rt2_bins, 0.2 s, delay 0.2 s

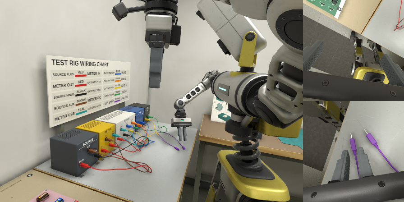R 186 -318 50, -13 48 -87, 97 26 0, 16. L 344 242 423, 0 0 -100, 0 -100 0, 110. Base. Camera 329 635 453, 5 -98 -20, -100 -7 6

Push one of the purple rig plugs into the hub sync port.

0 127 133 120 128 128 128 218 128 128 128 128 128 128 0 128 128 128
